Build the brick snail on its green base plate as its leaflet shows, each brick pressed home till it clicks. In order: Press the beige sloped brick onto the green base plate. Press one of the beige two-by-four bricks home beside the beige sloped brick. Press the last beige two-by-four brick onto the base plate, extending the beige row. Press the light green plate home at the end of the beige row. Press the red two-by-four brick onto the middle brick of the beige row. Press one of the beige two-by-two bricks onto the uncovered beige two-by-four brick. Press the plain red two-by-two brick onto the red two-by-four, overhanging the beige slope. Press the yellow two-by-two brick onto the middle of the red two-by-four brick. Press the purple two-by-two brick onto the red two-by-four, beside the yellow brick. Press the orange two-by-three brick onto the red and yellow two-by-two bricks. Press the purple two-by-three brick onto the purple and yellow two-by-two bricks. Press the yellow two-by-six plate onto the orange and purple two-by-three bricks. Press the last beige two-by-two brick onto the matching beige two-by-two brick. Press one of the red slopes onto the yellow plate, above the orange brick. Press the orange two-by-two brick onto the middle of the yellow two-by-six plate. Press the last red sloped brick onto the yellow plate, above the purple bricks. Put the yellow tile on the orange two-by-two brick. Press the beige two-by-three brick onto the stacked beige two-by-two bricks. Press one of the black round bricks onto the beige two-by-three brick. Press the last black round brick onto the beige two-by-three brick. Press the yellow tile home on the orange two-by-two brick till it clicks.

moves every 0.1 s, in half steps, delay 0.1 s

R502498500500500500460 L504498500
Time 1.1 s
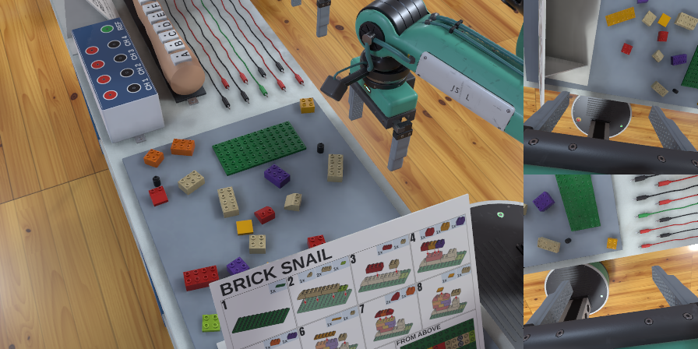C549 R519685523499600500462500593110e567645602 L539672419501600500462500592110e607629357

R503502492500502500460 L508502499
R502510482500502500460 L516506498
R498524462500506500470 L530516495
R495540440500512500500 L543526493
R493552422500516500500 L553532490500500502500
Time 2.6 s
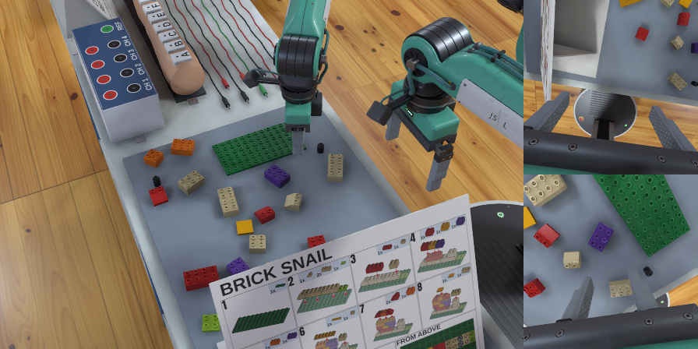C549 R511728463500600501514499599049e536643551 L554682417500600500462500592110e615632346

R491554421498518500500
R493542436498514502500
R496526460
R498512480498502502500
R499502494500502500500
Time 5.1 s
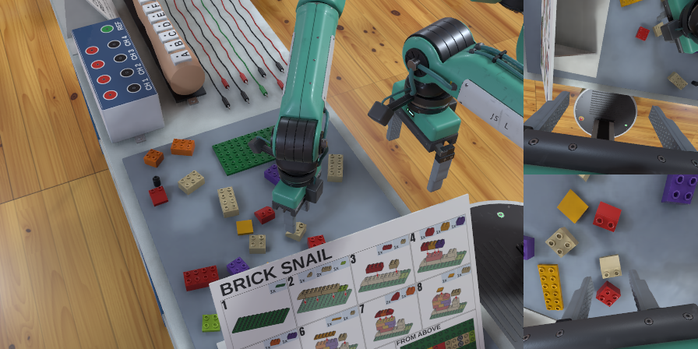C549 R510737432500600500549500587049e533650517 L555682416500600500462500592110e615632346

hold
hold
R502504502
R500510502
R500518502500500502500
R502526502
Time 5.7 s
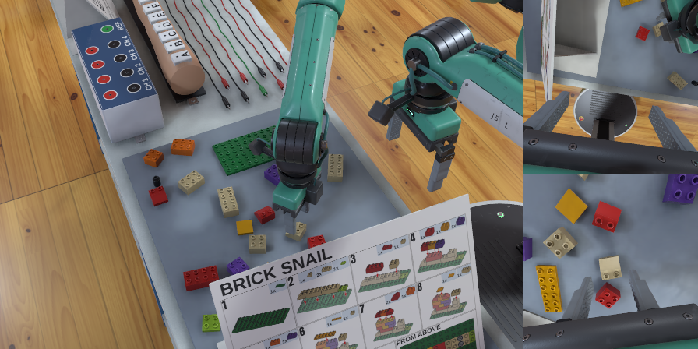C549 R510740432500600500548500587049e533651517 L555682417500600500462500592110e615632346

R502532502
R500530502
R502522502
R502512502500500500460
R502504502500500500460
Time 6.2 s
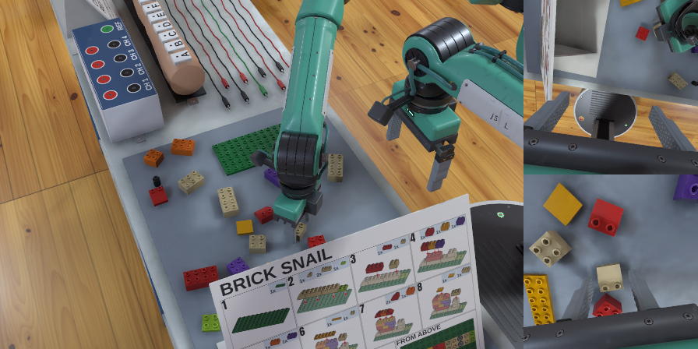C549 R510746432500600500548500588035e532655516 L555682417500600500462500592110e615632346

R502500502500500500460
R500498502500500500490
R500496500500500500490
R502484500500500500490
R502468502500498500500
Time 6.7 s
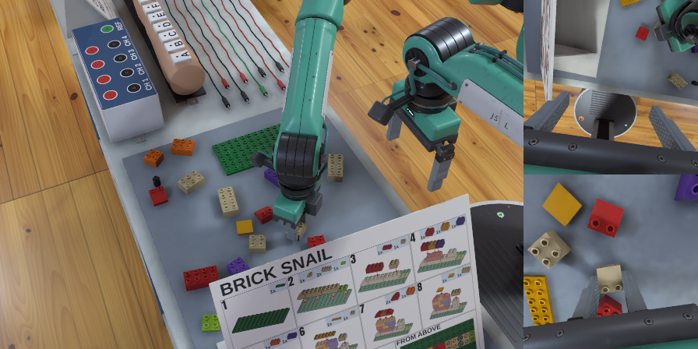C549 R509745432500600500548500588031e532655516 L555682416500600500462500592110e615632346

R495446509500492500500
R486434520500482500500
R467452550500472500500
R448482578500464500500e497498561
R440502589500458500500e497508565
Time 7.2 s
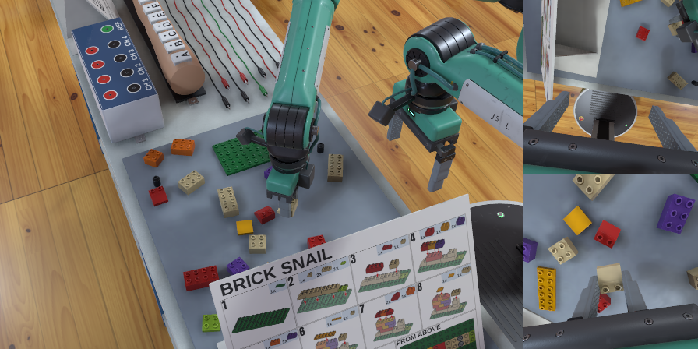C549 R501734445500600500525500597031e532650526 L555682417500600500462500592110e615632346

R436510590500454500500
R438514590500452500500
R438516590500452500500
R438516590500454502500
R442516589500458502500e503522544
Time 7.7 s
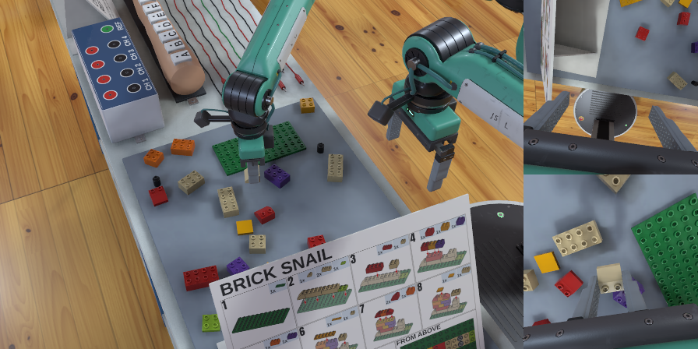C549 R485738467500600500485500599031e532656544 L555682417500600500462500592110e615632346

R445516583500464500500e504518534
R452514572500470500500
R465512550500480502500
R479506531500490502500
R491500513
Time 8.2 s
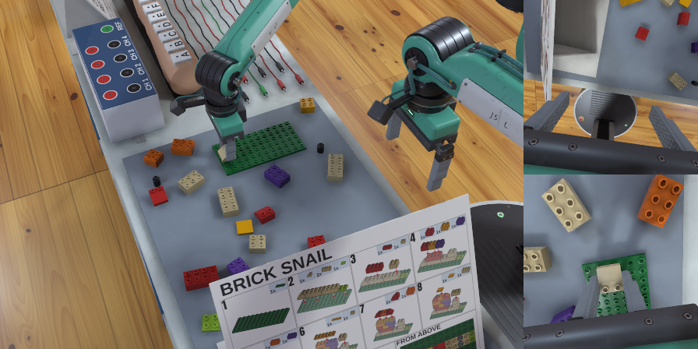C549 R473742485500600499462501593031e533660551 L555682417500600500462500592110e615632346

R500498502500498500500
hold
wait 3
R504496498
hold
hold
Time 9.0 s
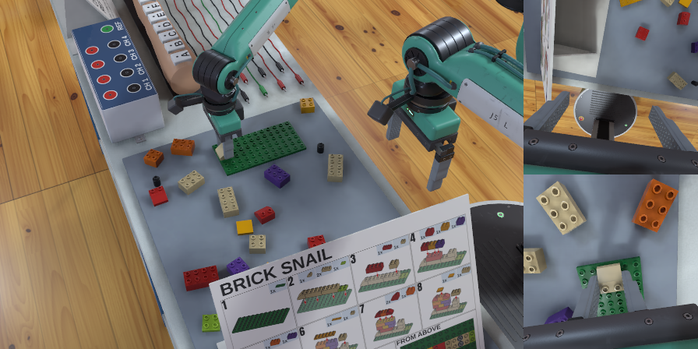C549 R473742485500600499462501592031e533660551 L555682417500600500462500592110e615632346

hold
R504500500
R506502499
R504504500
R502506500
R502506500
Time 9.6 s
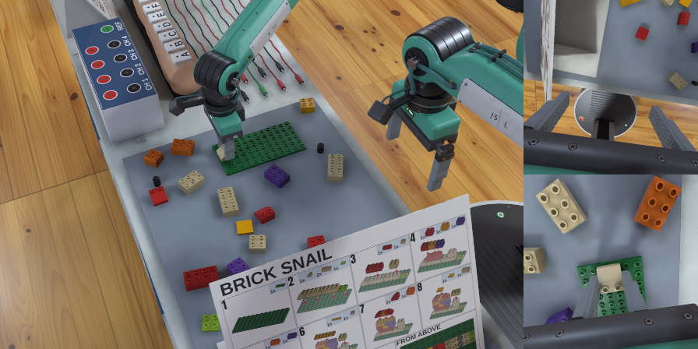C549 R473744485500600499462501592031e533661551 L555682417500600500462500592110e615632346

R504506500
R504508500
R504510500
R504514500
R504518500
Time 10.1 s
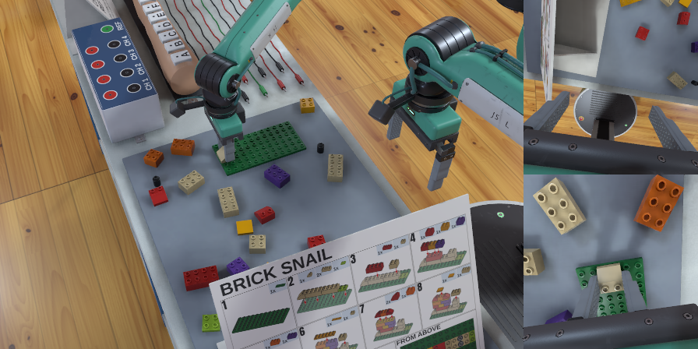C549 R473745485499600499462500592031e533662551 L555682417500600500462500592110e615632346

hold
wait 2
R504506500
R504498498500500500518
R504496498
hold
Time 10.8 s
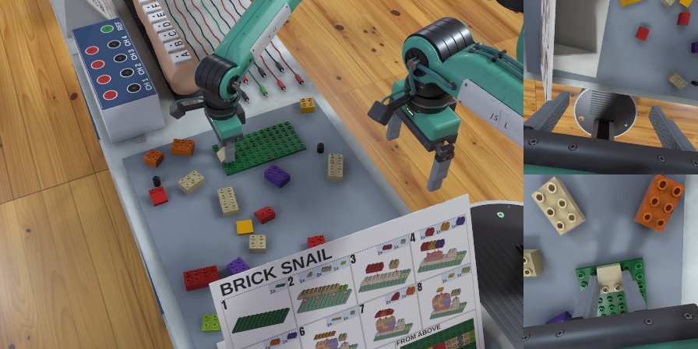C549 R473745484499600500462500592049e533662551 L554682417500600500462500592110e615632346

hold
R502494500
R502484500
R502472498500504500500
R502466484500524500500
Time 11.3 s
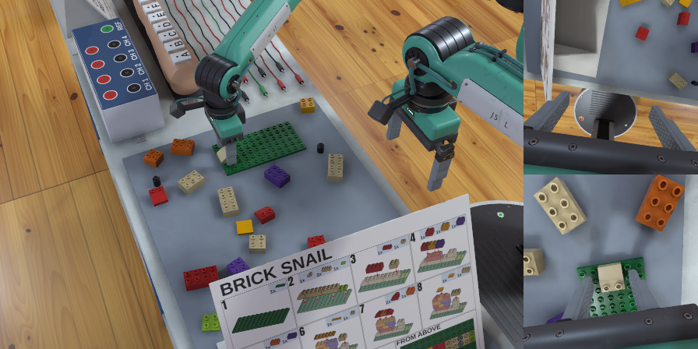C549 R473743484499600499462500593049e533660551 L555682417500600500462500592110e615632346

R504468467500546500500
R503476455500562500500e493482453
R503488451502572500500e494488446
R505494451502576500500e494498448
R505496455500578500500e495500452
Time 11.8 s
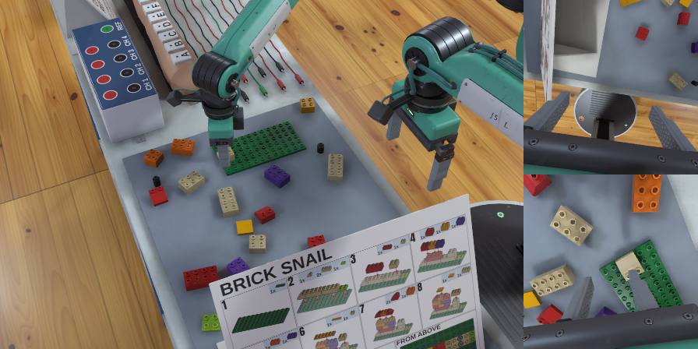C549 R474737473500600500521500598049e532656541 L555682417500600500462500592110e615633346

R503494457500578500500
R505496457500578500500
R503498455500578500500
R503498453500576500500
R505496453502570502500
